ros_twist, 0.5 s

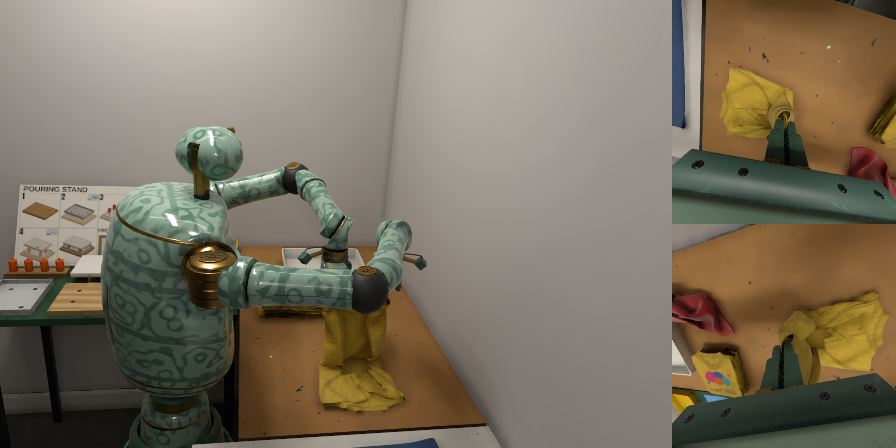R 537 -99 204, 3 24 -97, -9 -97 -24, 3. L 400 -84 201, -3 -7 -100, 14 99 -8, 4. Base. Camera -60 -1252 878, 34 88 -34, 94 -34 7

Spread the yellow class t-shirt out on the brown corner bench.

right_twist: {linear: {x: -0.021, y: -0.087, z: -0.001}, angular: {x: 0.00, y: 0.01, z: -0.14}}
right_gripper: {position: 0.000}
left_twist: {linear: {x: -0.018, y: -0.071, z: 0.000}, angular: {x: -0.01, y: 0.00, z: -0.14}}
left_gripper: {position: 0.000}
cmd_vel: {linear: {x: 0.003, y: 0.016}, angular: {z: 0.138}}
